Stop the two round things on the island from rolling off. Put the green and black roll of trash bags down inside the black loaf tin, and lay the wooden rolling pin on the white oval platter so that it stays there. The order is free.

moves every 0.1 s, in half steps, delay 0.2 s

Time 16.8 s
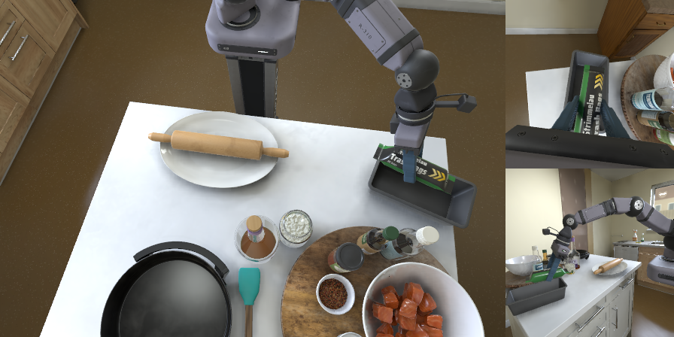C568 R595674316530589466452483414049e526599398

R527510482497496499500
R514504492497498499500
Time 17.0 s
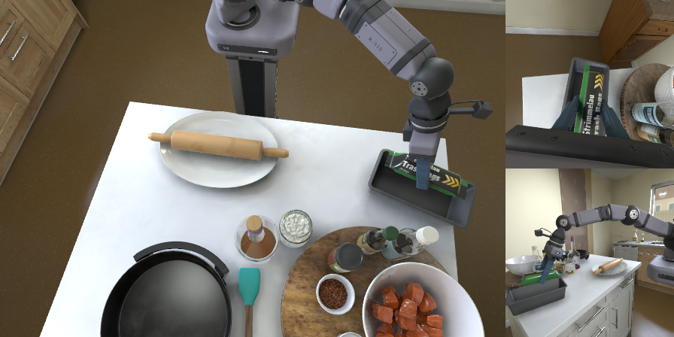C568 R600675312531589466454482413049e529608395

hold
hold
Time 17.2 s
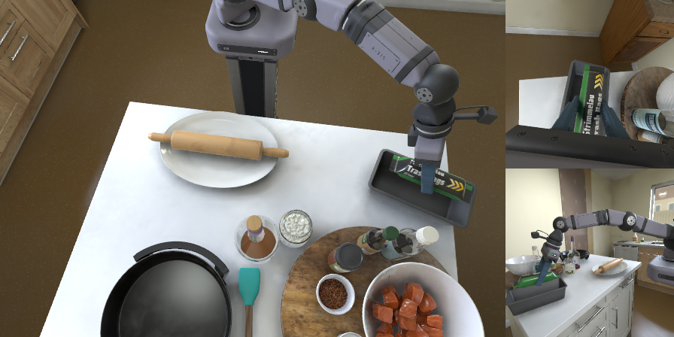C568 R602676311531589466455482412049e530612394

hold
hold
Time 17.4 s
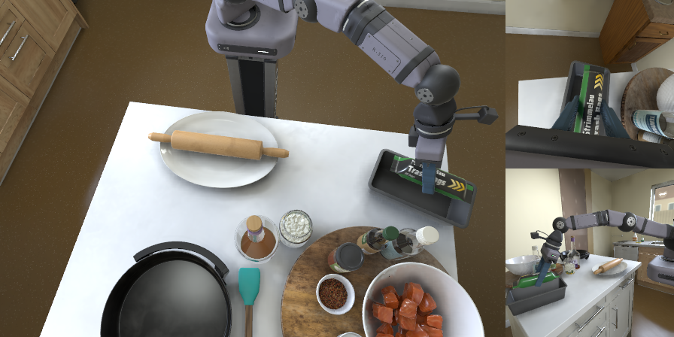C568 R602676311531588465455482413049e530612394

hold
R501512497
R501528495502500499500
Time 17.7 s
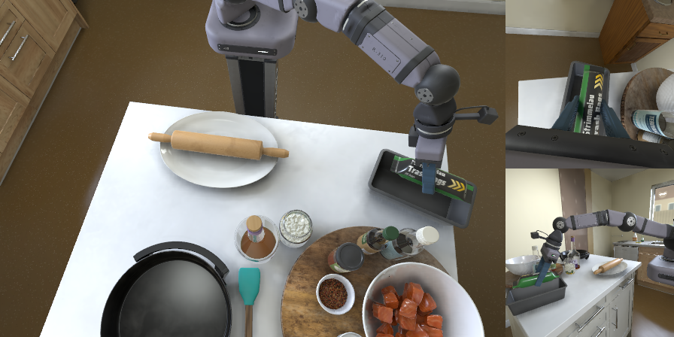C568 R602676311531588465455482413049e530611394

R500548493503500498500
R501560495505502497500
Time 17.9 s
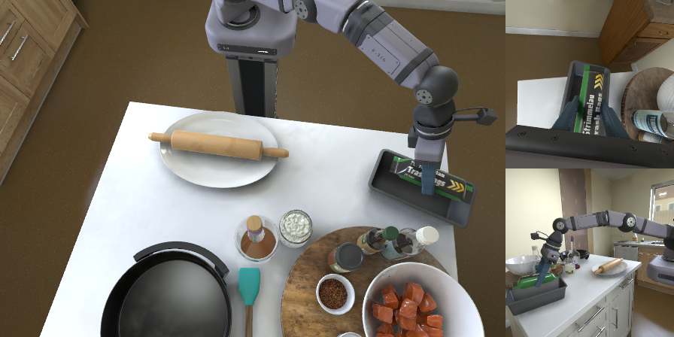C568 R602679311531589466455482412049e531614393

R500566500505502497500
R500558500502500496500
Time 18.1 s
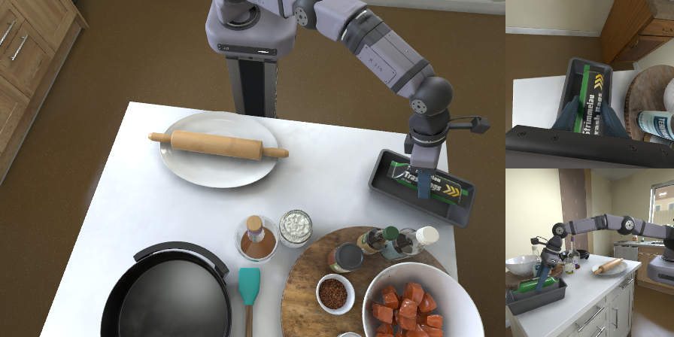C568 R602686310532589468454484412049e531618392

R500546500503500498500
R500534500
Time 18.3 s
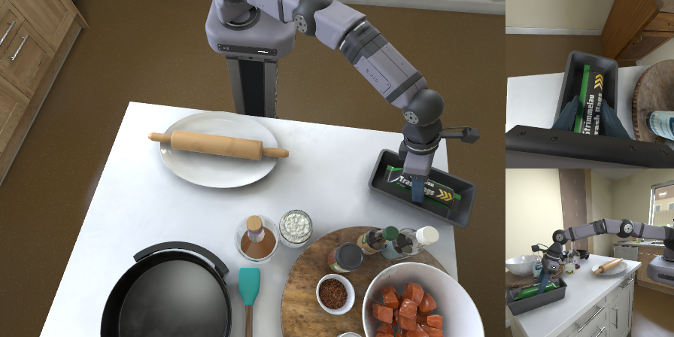C568 R603693310533589469454486412049e531620391

R500522500502500499500
R500510500
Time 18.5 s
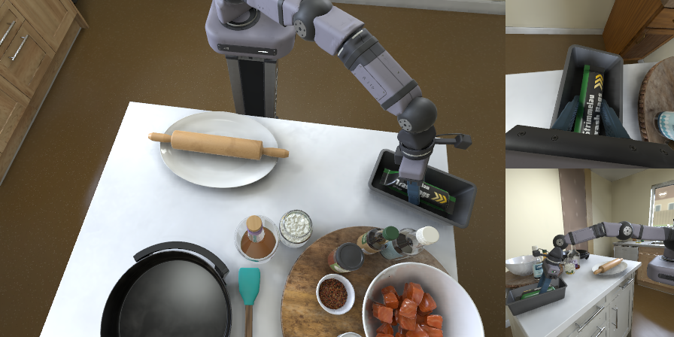C568 R602697310533589470454487412049e531623390

hold
hold
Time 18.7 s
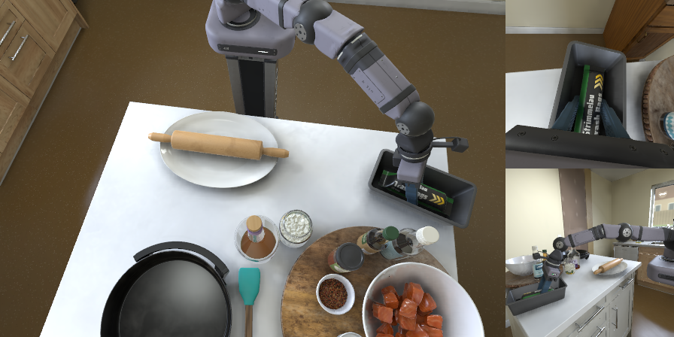C568 R603698310534589470454488412049e531624390

hold
R500502500500500500510
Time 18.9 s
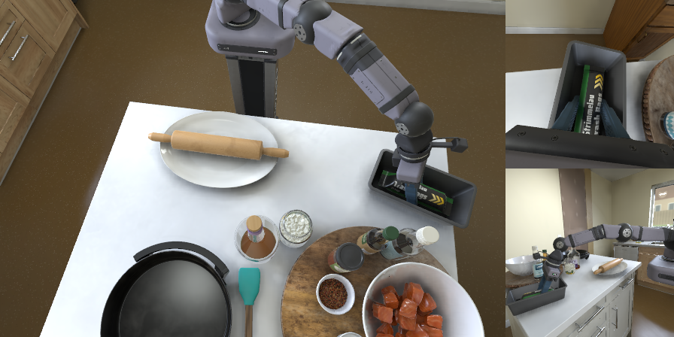C568 R602698310534589470454488412049e531624390

R500500500
R500498500
R501496502
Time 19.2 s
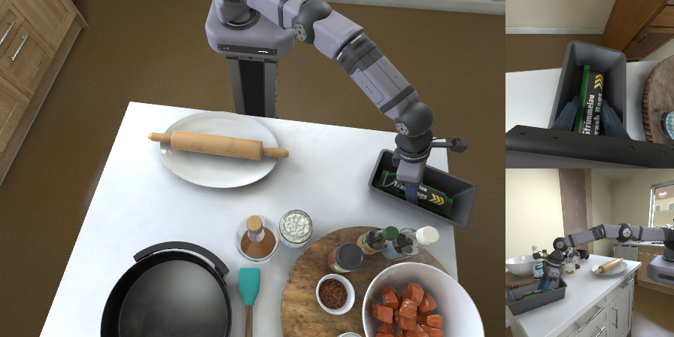C568 R602698310534589470454488412059e531624390

R501488502
R502476503
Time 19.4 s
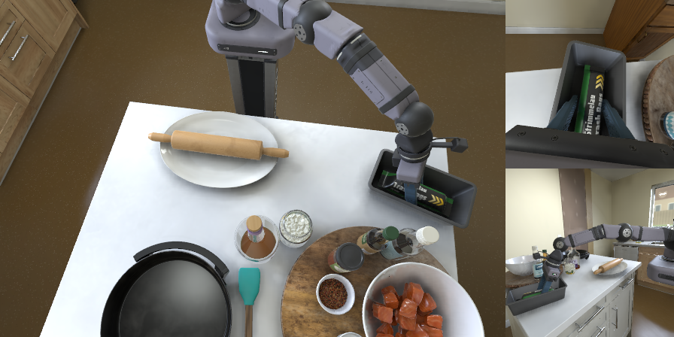C568 R602698310534589470454488412059e531623390

R502456503
R500438504
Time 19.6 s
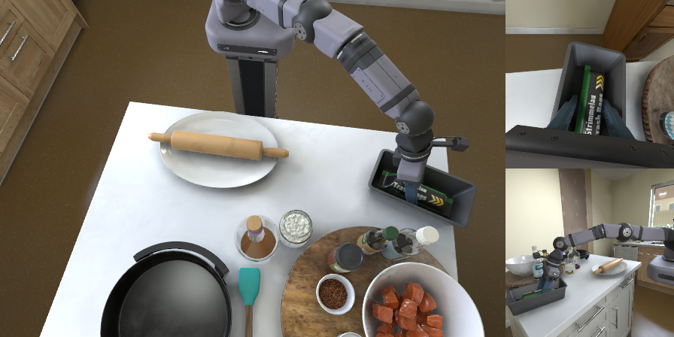C568 R603696310534589470454488412059e531622391

R497420506
R493408509
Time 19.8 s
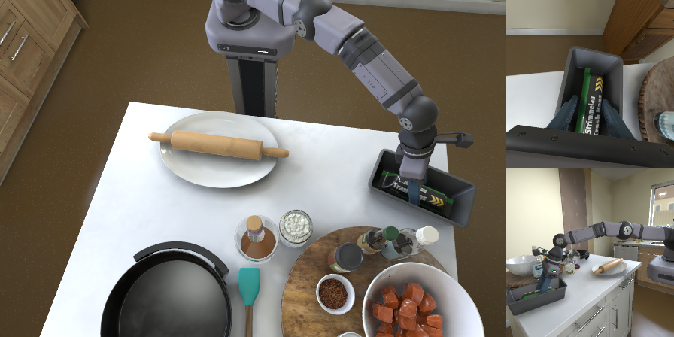C568 R603691311534589470454488412059e531619391

R485406518
R476412526
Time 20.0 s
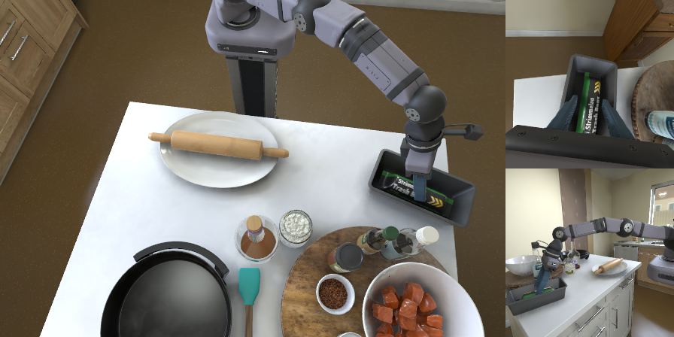C568 R602681312534589470454488412059e530615392

R472426531
R472442531
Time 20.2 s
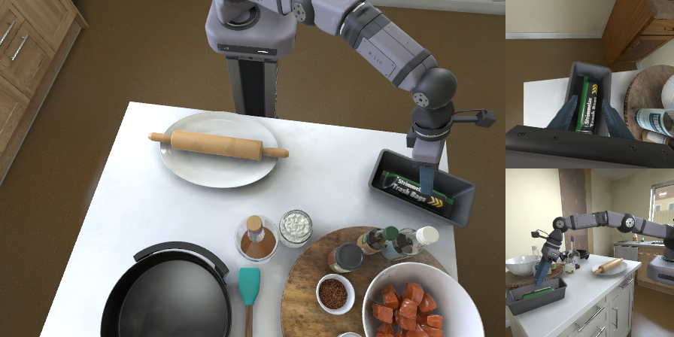C568 R601671314534589470454488412059e527605395

R477460525
R485474518
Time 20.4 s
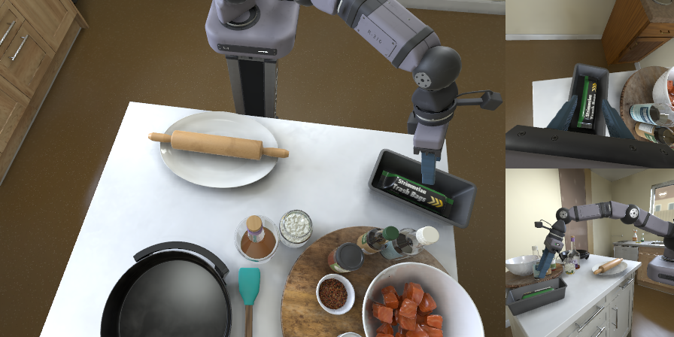C568 R597663317534589470454488412059e524597399

R492490510
hold
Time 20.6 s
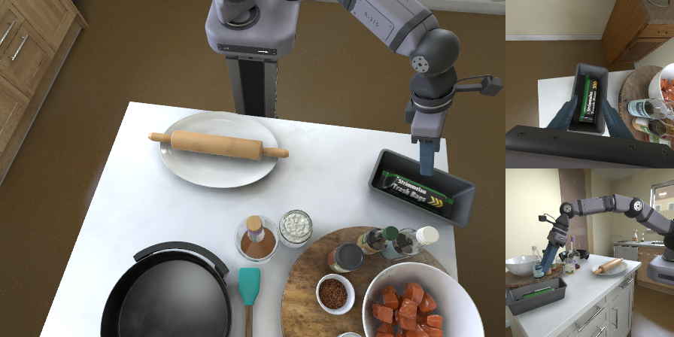C568 R595659320534589470454488412059e523593401

hold
R502500499
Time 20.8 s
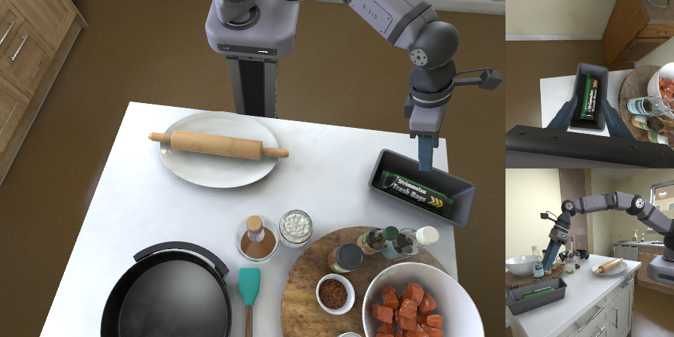C568 R595659321534589470454488412059e522593401

hold
hold
